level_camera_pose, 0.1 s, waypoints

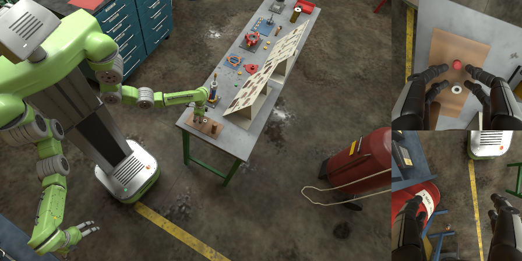R -459 1046 17, 0 100 0, 65 0 76, 126, tips 18 -74 147, 18 74 147, -18 74 147, -18 -74 147. L 58 1224 736, 0 100 0, 25 0 97, 31, tips 18 23 146, 18 -24 147, -18 -23 147, -18 23 147. Base. Camera 1261, 3 88 47, 100 -3 0
R385762254500600500565500576126t500500500i500500500m500500500r500500500 L514806434500600500525500597031t500500500i500500500m500500500r500500500 B500500500

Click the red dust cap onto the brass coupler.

R385761254 L514809434500600500525500597030 B500501500
